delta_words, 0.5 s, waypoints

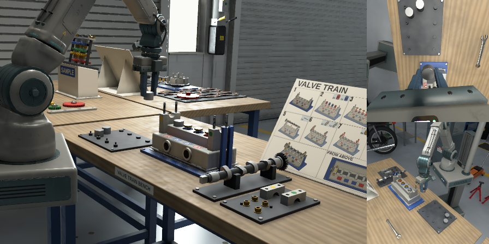R -106 231 1513, -3 100 3, 72 0 69, 32. Base. Camera 1244, 1 21 98, 100 -4 0

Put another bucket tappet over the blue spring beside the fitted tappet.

R right 91 up 9 near 80 tipaway 1 cw 3 tipleft 1 close 10 B500500500
